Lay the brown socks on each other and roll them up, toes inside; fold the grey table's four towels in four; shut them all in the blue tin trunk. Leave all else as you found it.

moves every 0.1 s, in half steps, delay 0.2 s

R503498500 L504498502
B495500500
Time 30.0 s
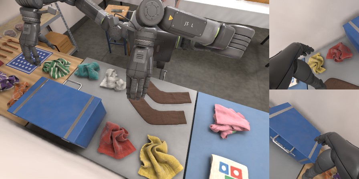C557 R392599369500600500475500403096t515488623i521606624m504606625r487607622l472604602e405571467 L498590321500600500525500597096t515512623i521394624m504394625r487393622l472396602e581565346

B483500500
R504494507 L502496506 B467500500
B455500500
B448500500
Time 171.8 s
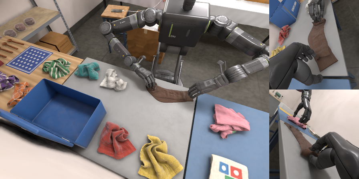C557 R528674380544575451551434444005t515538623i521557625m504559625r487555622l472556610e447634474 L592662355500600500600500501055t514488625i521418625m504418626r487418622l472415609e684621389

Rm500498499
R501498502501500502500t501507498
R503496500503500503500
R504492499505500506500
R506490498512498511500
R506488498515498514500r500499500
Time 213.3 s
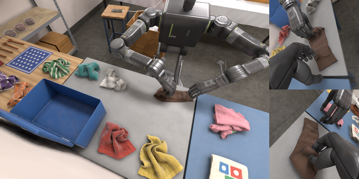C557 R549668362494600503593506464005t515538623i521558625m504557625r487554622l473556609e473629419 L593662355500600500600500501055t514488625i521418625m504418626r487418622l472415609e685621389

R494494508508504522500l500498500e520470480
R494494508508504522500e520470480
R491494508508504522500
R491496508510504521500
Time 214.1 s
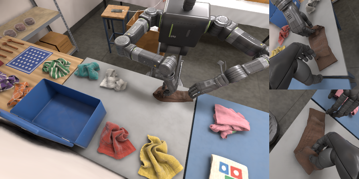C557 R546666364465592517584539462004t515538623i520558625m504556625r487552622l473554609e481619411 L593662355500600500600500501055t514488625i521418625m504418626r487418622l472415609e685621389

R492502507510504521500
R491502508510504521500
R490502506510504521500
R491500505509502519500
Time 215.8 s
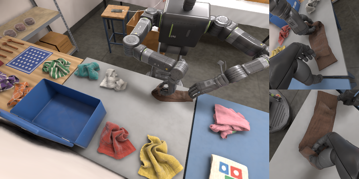C557 R541665367439572533563570466004t516538623i520558625m504556625r487552622l473554609e493614405 L593662355500600500600500501055t514488625i521418625m504418626r487418622l472415609e685621389

R494488505504502507500
R494488505504502507500
R494488505504502507500
R494490505504502507500
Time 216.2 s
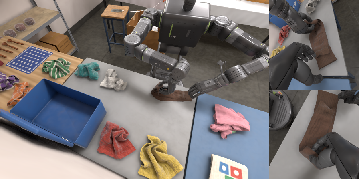C557 R540663368435567536558574467004t516538623i520558625m504556625r487552622l473554609e495612404 L593662355500600500600500501055t514488625i521418625m504418626r487418622l472415609e685621389

R495492504
R497494503501500502500
R497496503501500502500
hold
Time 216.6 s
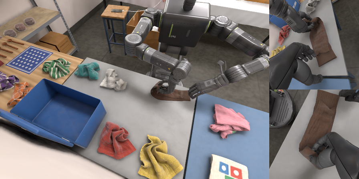C557 R539662369433564538556577468004t516538623i520558625m504556625r487552622l473554609e496611404 L593662355500600500600500501055t514488625i521418625m504418626r487418622l472415609e685621389

R500498503
hold
hold
hold
R500498500
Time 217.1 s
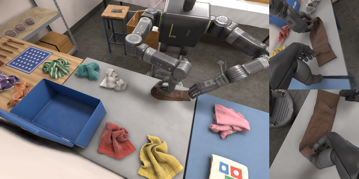C557 R539661369433563538555577468004t516538623i520558625m504556625r487552622l473554609e496611404 L593662355500600500600500501055t514488625i521418625m504418626r487418622l472415609e685621389

R503498500
R504500499
R507500499501498502500
R509500498e516494494
R510502497501496504500
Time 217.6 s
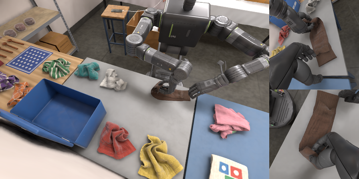C557 R540662368433563538555577469004t516538623i520558625m504556625r487552622l473554609e497611403 L593662355500600500600500501055t514488625i521418625m504418626r487418622l472415609e685621389

R510502497
R510502497501496502500
R510504497
R509506498501496502500
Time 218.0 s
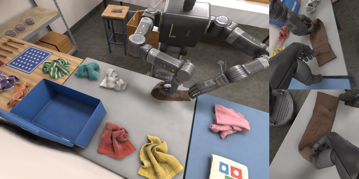C557 R542662367431562538554579470004t516538623i520558625m504556625r487552622l473554609e500610402 L593662355500600500600500501055t514488625i521418625m504418626r487418622l472415609e685621389

R506508498
R506508498500496500500
R506508498
R504508499499496498500
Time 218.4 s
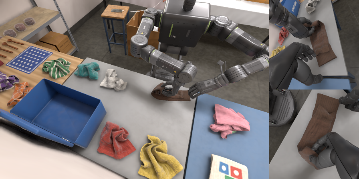C557 R544664366429561537554580472004t516538623i520558625m504556625r487552622l473554609e503611401 L593662355500600500600500501055t514488625i521418625m504418626r487418622l472415609e685621389

R503510500
R501510502500496500500
R500510503
R498512504500496500500
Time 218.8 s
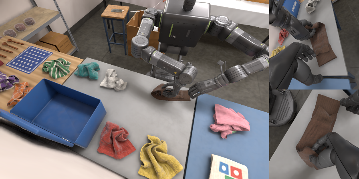C557 R545666365429561535555579473004t516538623i520558625m504556625r487552622l473554609e504612401 L593662355500600500600500501055t514488625i521418625m504418626r487418622l472415609e685621389

R497512503
R497510503
R497504503498498501500
R497502503
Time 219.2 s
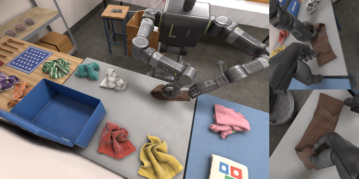C557 R545669365428561533556579475003t516538623i520558625m504556625r487552622l473554609e505614401 L593662355500600500600500501055t514488625i521418625m504418626r487418622l472415609e685621389

hold
hold
R500498503
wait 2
R497496503t500504499i500498499m500499500r500501500l500501500
R495494504t500499500i500502500m500503500r500506500l499506500
R495492504t500492501i501506500m500507500r500511500l498511500
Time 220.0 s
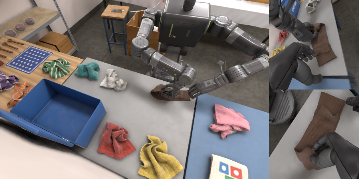C557 R544670365427561532555579475004t516538623i520558625m504556625r487552622l473554609e504614401 L593662355500600500600500501055t514488625i521418625m504418626r487418622l472415609e685621389

R495492504t500490501i501507500m500508500r500511500l500509500
R495492504r500508500l500508500
R495492504l501504500
R495494504
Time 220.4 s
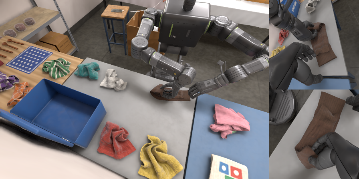C557 R544669366427561532555579475019t515530624i521564625m504564625r487563622l472565609e504614401 L593662355500600500600500501055t514488625i521418625m504418626r487418622l472415609e685621389

hold
hold
hold
R501498502
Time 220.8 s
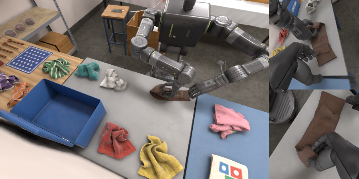C557 R543668366427561532555579475022t515528624i521565625m504565625r487566622l473568609e503613401 L593662355500600500600500501055t514488625i521418625m504418626r487418622l472415609e685621389

R504498499
R509496498
R510496497
R513494497
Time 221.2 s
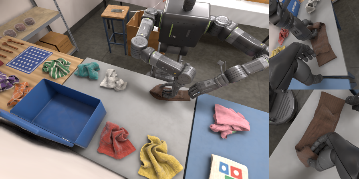C557 R544668366427561532555579475022t515528624i521565625m504565625r487566622l473568609e504613401 L593662355500600500600500501055t514488625i521418625m504418626r487418622l472415609e685621389

R513494497499500498500t500497500i500503500m500503500r500503500l500503500
R511490498498500494500t500492500i500509500m500509500r500508500l500509500
R509484498497500490500t500487500i500513500m500514500r500511500l500512500
R504476499493500482500t500485500i500515500m500516500r500515500l500515500
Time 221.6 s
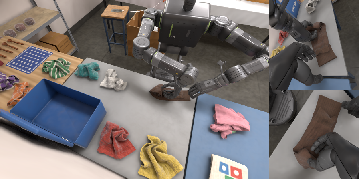C557 R546667365427561532556579475024t515527624i521566625m504566625r487567622l473568609e506613400 L593662355500600500600500501055t514488625i521418625m504418626r487418622l472415609e685621389

R503472500489500478500
R498470501488500474500m500505500e455490515
R497468503488500471500t499500500i500499500m500499500r501500500l500499500e448492519
R494470505487500469500t500496500i500504500m500503500r500504500l500504500
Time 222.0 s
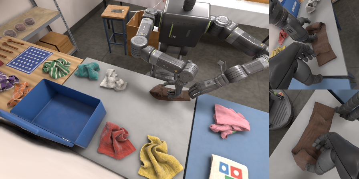C557 R548664364435570529564572472056t515512625i521583625m504583625r487583622l473586609e502612401 L593662355500600500600500501055t514488625i521418625m504418626r487418622l472415609e685621389

R490478506487500469500t500490500i500510500m500509500r500510500l500506499
R487484506485500468500t500485500i500515500m500515500r500514500l500509497
R484488509485500468500t500483499i499513500m500517500r500513500l500511495
R484490509487498469500r500509500l499511495
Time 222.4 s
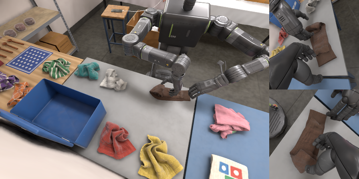C557 R548659364453586521579551465072t515504625i522591625m504590625r487591622l473591608e487613407 L593662355500600500600500501055t514488625i521418625m504418626r487418622l472415609e685621389

R484490509487498469500i500503500r500507500l499506497
R482492510487498469500i500503500l500503499
R481492509487500469500
R481492509487500466500
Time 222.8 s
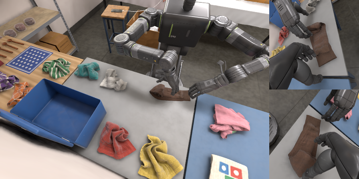C557 R546658365471595513587532463096t515490624i521601625m504604625r487603622l472602603e479617413 L593662355500600500600500501055t514488625i521418625m504418626r487418622l472415609e685621389

R482492507487500466500
R484492509487498469500e458528549
R484492509487498469500
R484492509487498469500
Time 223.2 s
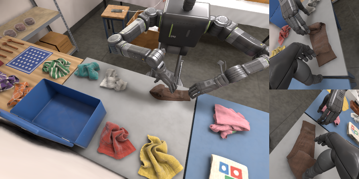C557 R543656366496600502592505461096t515489624i521604625m504604625r487605622l473602604e466625425 L593662355500600500600500501055t514488625i521418625m504418626r487418622l472415609e685621389

R484494509488500468500
R484494509487500469500
R484494509488500474500
R487496506490498479500
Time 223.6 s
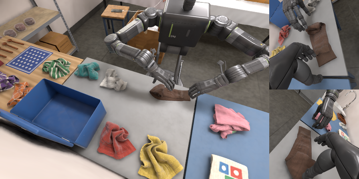C557 R541655367515599494591484463096t515489624i521604625m504604625r487605622l473602604e461630432 L593662355500600500600500501055t514488625i521418625m504418626r487418622l472415609e685621389

R493496504494498487500
R498498501498500491500
hold
hold
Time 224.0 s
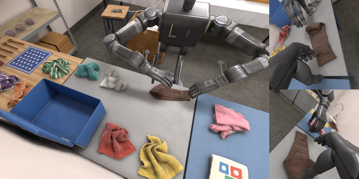C557 R539654367530595488588468465096t515489624i521604625m504604625r487605622l473602604e458635440 L593662355500600500600500501055t514488625i521418625m504418626r487418622l472415609e685621389

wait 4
R503498503
hold
hold
hold
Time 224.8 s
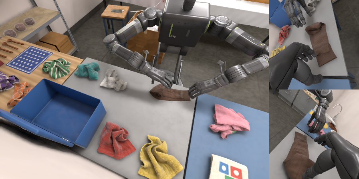C557 R539654367532594488587466465096t515489624i521604625m504604625r487605622l473602604e458636440 L593662355500600500600500501055t514488625i521418625m504418626r487418622l472415609e685621389

Rt505503501i500503499
Rt532521502i501511495m500508499r500503499l499502499
Rt555551489i503526486m500522495r499512496l497506497
Rt551577469i505532478m501537486r497528486l493513491
Rt516585454i505528477m501533483r496528484l490517486
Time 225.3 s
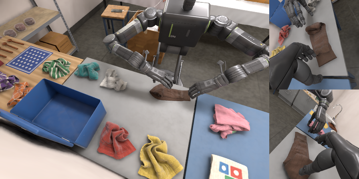C557 R539654367532594488587466465089t550511624i522615620m504615624r487610621l472604603e458636440 L593662355500600500600500501055t514488625i521418625m504418626r487418622l472415609e685621389

Rt485565461i503517483m501521486r496524481l491515485
Rt478536477i501507492m500510492r498513488
Rt487513492m500506494r499507493
Rt494504498i500503497
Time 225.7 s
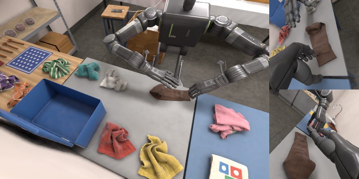C557 R539654367532594488587466465030t562600576i526641600m505650606r483643600l462620589e458636440 L593662355500600500600500501055t514488625i521418625m504418626r487418622l472415609e685621389

R497500503t497501501 L501496502
R495506504m500501499 L501492502
R490514506499500498500i500501499 L503488500
R484522509497498497500t501500500i500501499 L506484500
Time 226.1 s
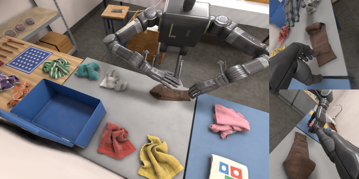C557 R539655368531594488587466465029t556604574i526642599m505653602r482645597l461620589e458636440 L593662355500600500600500501055t514488625i521418625m504418626r487418622l472415609e685621389

R478530511498498494500i500501498 L507480499
R476534512496498493500t499500500 L508476501
R475536514496498493500 L508476501
R476538512498498494500i500500499e494514529 L508474501
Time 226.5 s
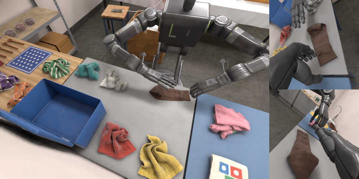C557 R536660369534593487586463466029t557604574i526642599m505653602r482645597l461620588e457639444 L594659354500600500600500502055t514488625i521418625m504418626r487418622l472415609e685620390

R475538511498498494500 L509474498
R475536511498498494500i500501499 L510474499
R475536514496498493500i500501499 L508476501
R476536512498498494500 L508476501
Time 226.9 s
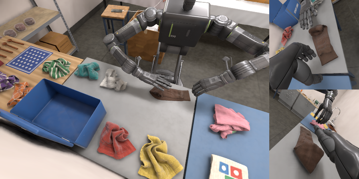C557 R530669371539591485585458468028t555604574i526640602m505653602r482645597l461621588e455643452 L596654354500600500600500501055t514488625i521418625m504418626r487418622l472415609e686618390

R479534510498500494500i501502498 L507478499
R485528507499500496500 L507480499
R491524505i501503497 L507482499
R497520503i500501498 L507484499
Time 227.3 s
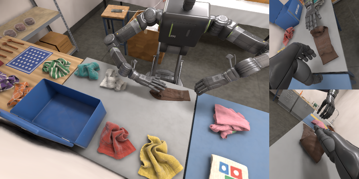C557 R526676373543589484583454469029t555604574i527642599m505653602r482645597l461621588e455647457 L597650354500600500600500501055t514488625i521418625m504418626r487418622l472415609e686616390

R501518502i500501498 L506486500
R501516502 L506486500
R500516503 L504486502
R500516503 L504484502
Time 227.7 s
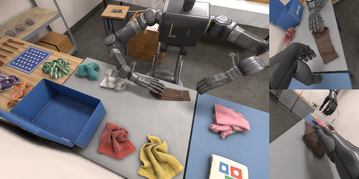C557 R526680373543589484583454469030t555604574i527643597m505653602r482645597l461621588e456649457 L599647353500600500600500501055t514488625i521418625m504418626r487418622l472415609e687615391

R501516502 L504486502
R500514500 L506486500
R500512500 L506488500
R500508503
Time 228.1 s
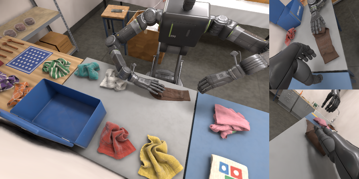C557 R526683373543589484583454469030t555604574i527643597m505653602r482645597l461621588e456650457 L599645353500600500600500501055t514488625i521418625m504418626r487418622l472415609e687615391

L501494502
hold
R500498500
hold
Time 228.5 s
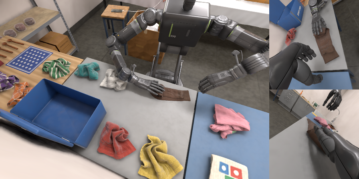C557 R525685373543589484583454469030t555604574i527643597m505653602r482645597l461621588e457651458 L600643353500600500600500501055t514488625i521418625m504418626r487418622l472415609e687614391

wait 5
R503498503500498500500
R506498500
R511498498500498500500
R514498498500498500500
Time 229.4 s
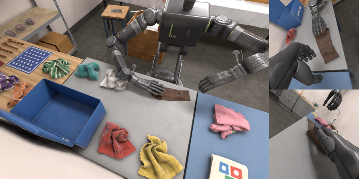C557 R526685373543589485583454470030t555604574i527643597m505653602r482645597l461621587e457651457 L600643353500600500600500501055t514488625i521418625m504418626r487418622l472415609e687614391

R517498498500496500500e504498486
R519498497
R520498496500498500500
R519498497500496500500
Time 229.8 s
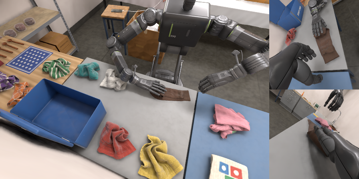C557 R529685372544589486584454472030t555604574i527643597m505653602r482645597l461622587e458651455 L600643353500600500600500501055t514488625i521418625m504418626r487418622l472415609e687614391

R519498497
R517498496500496500500l500500499
R519498497
R519498497499496498500
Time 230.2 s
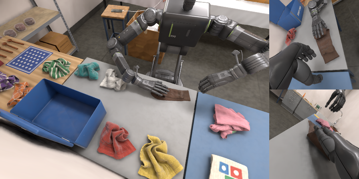C557 R532685372544589487585454473030t555604574i527643597m505653602r482645597l461622587e459652452 L600643353500600500600500501055t514488625i521418625m504418626r487418622l472415609e687614391

R519498497l500500499
R517498496500496500500l499503496
R519498497
R516498497500498500500
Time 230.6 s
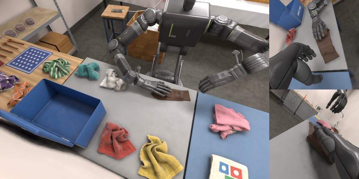C557 R536685371545588487585453475030t555604574i527643597m505653602r482645597l461619590e461653450 L600643353500600500600500501055t514488625i521418625m504418626r487418622l472415609e687614391

R511498498
R509498498498498501500
hold
hold
